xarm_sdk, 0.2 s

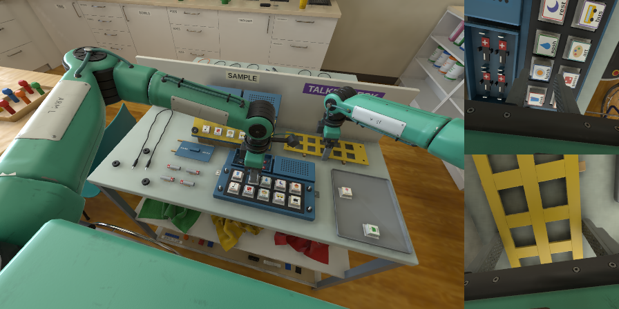R 717 -199 17, -1 -11 -99, -100 0 1, 110. L 483 40 75, 0 -4 -100, -100 -1 0, 36. Base. Camera 132 20 566, 63 17 -76, 26 -97 0
right.set_servo_cartesian([717.0, -198.8, 16.9, 179.5, -6.3, -89.9])
right.set_gripper_position(850)
left.set_servo_cartesian([483.4, 40.1, 75.1, 179.9, -2.2, -89.5])
left.set_gripper_position(276)
base.move(0.0, 0.0, 0.0)

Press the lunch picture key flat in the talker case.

right.set_servo_cartesian([718.1, -200.4, 21.0, 179.8, -1.4, -89.8])
left.set_servo_cartesian([482.9, 41.4, 67.0, 180.0, -6.6, -89.0])
base.move(0.0, 0.1, 0.0)
